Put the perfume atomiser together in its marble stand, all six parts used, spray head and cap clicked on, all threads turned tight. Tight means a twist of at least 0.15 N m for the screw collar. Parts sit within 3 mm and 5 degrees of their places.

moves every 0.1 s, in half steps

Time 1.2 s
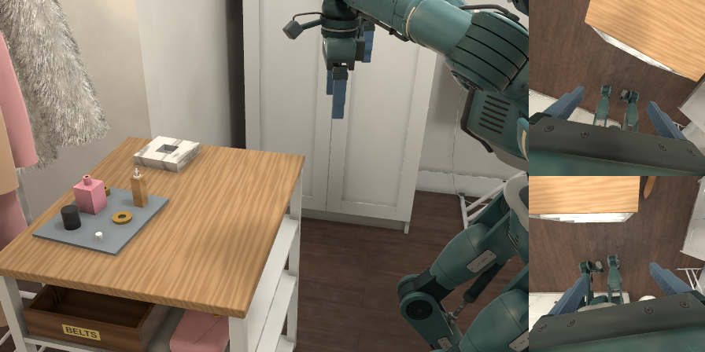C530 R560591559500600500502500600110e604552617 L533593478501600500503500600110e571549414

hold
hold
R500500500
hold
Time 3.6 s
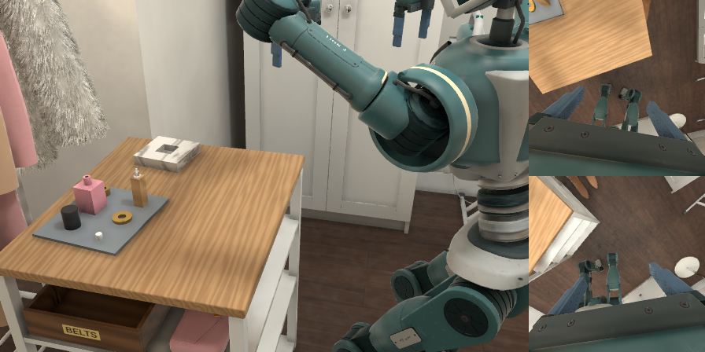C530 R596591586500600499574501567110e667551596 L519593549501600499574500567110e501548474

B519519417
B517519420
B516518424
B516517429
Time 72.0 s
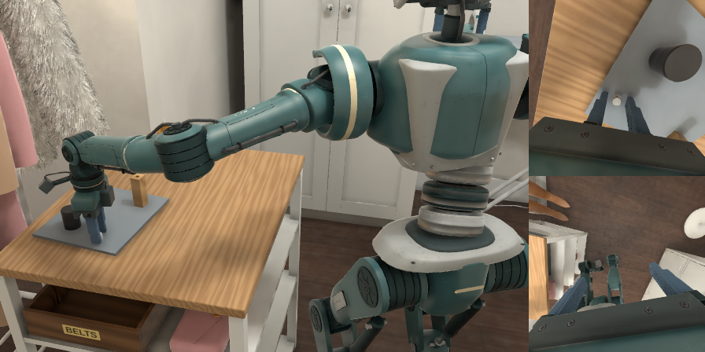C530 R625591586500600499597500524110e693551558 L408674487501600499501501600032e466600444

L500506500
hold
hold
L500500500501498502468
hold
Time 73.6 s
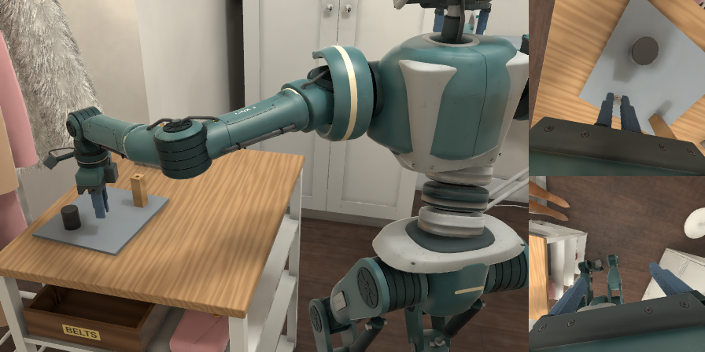C530 R625591586500600499597500524110e693551558 L410661495500600500500500600014e466599445

L513408562e485490524
L514412563
L514416568
L516420574
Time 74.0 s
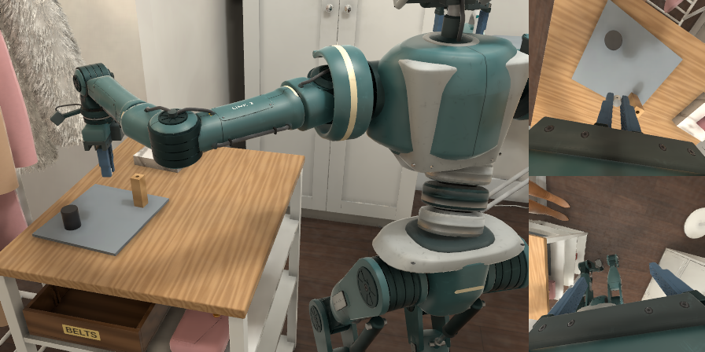C530 R625591586500600499597500524110e693551558 L413642509500600499500501600014e462596452

L519428581
L520440590
L520452598
L520468602
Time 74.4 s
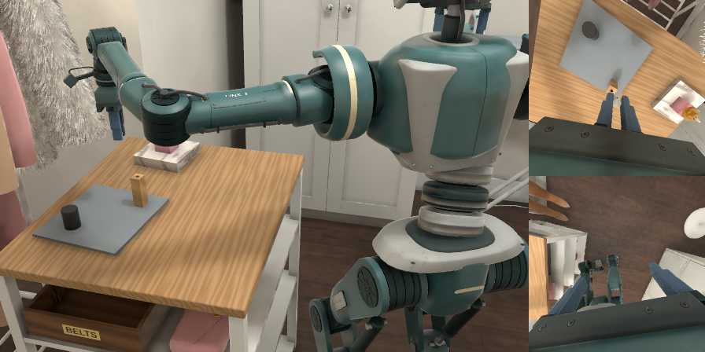C530 R625591586500600499597500524110e693551558 L417629527500600499500501600014e456591466

L523484605
L523500605
L521510606
L523520605e498480583
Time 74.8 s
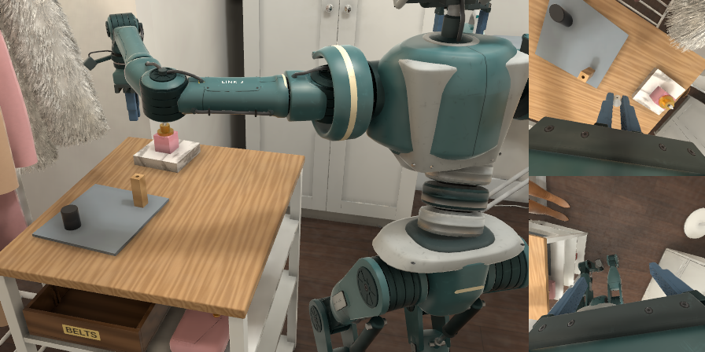C530 R625591586500600499597500524110e693551558 L422628549500600499500501600014e453587483

L523526605
L520530602
L522540601
L521544599
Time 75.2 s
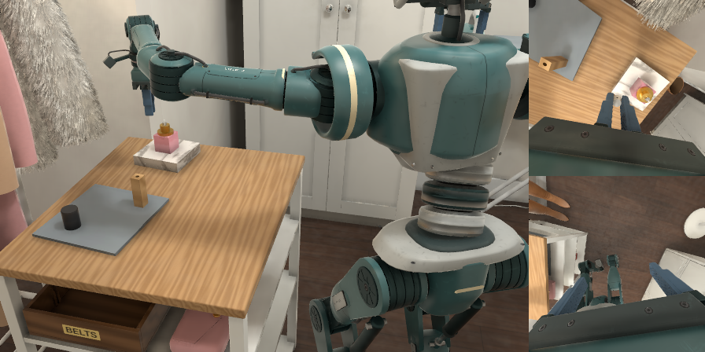C530 R625591586500600499597500524110e693551558 L426635570500600499500501600014e455585501

L520546595
L516540578
L511532560
L505518533
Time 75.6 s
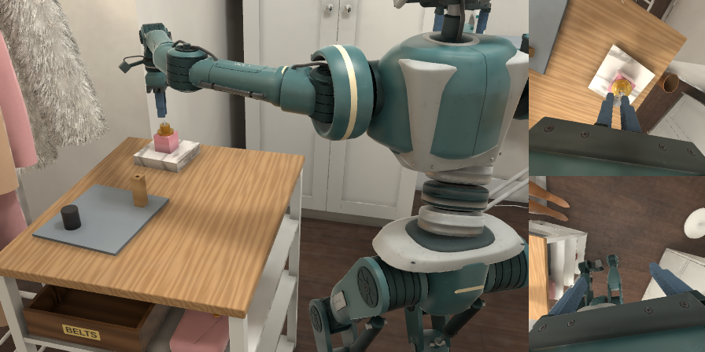C530 R625591586500600499597500524110e693551558 L430644587500600499500501600014e460587519

hold
hold
hold
L500502500
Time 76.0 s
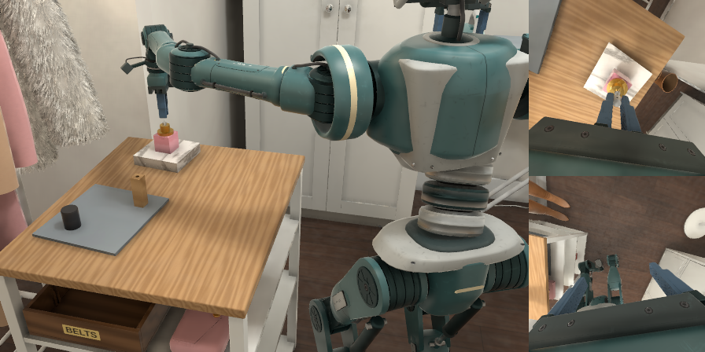C530 R625591586500600499597500524110e693551558 L430645588500600499500501600014e460588520

L498506501
L497508499
L500508500
L500508500
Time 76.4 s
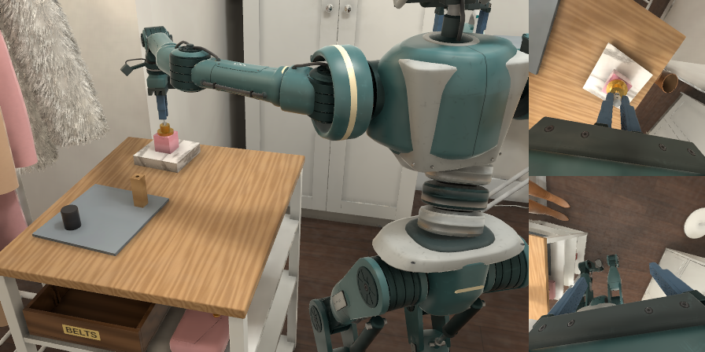C530 R625591586500600499597500524110e693551558 L430646588500600499500501600014e460588520

L500508500
L500508500
L500510500
L500514500
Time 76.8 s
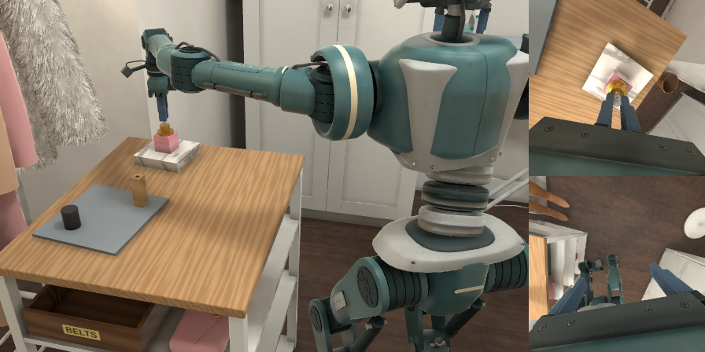C530 R625591585500600499597500524110e693551558 L430647588500600499500501600014e460589520

L500518500
L500522500
L500524500
L500522500
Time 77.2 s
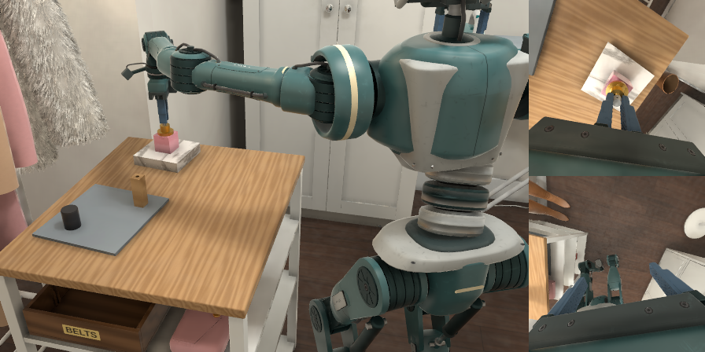C530 R625591585500600500597500524110e693551558 L430649588500600500500500600014e460589520

hold
hold
L500510500
L500504500
L500496500
